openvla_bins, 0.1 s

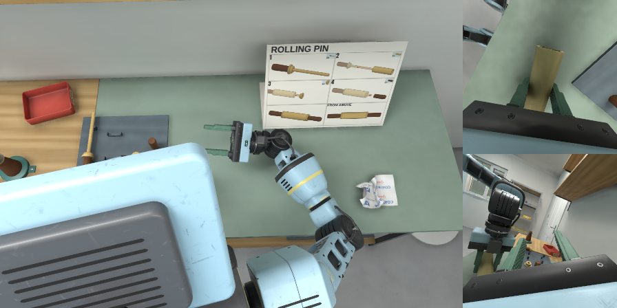R -67 -41 963, -97 -6 -25, 11 -97 -20, 56. L -177 129 1076, 0 38 93, -47 -82 33, 39. Base. Camera 1097, 0 -37 -93

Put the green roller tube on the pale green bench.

128 128 128 128 128 128 129 130 131 135 128 128 128 67 128 128 128
